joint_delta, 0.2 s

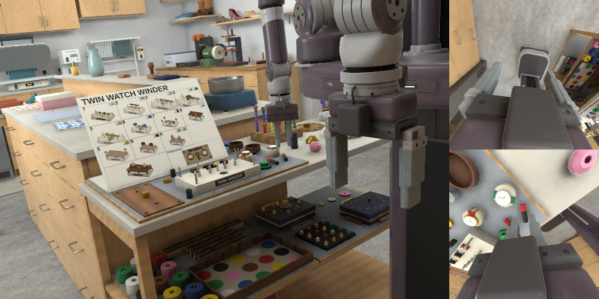R joints 110 33 44 109 2 -6 14, -27 -429 67, 0 0 -100, -81 59 0, 24. L joints -2 25 22 110 0 23 2, 405 175 195, 0 0 -100, 0 -100 0, 94. Torso joints 785. Base. Camera 842 469 401, -56 -79 -26, -79 60 -10

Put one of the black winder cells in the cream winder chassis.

R505515507486461491538500 B500500500
